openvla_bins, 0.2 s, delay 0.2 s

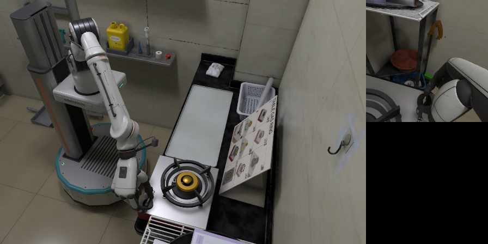R -136 303 1045, 39 71 59, -33 70 -63, 16, tips 22 40 176, 22 92 176, 9 64 89, -14 61 80, -31 59 72. Camera 1060, 3 -70 -71

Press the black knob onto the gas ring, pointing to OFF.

128 122 121 128 128 128 2 128 128 128 128 128 128 128 128 128 128 128 128 128 128 128
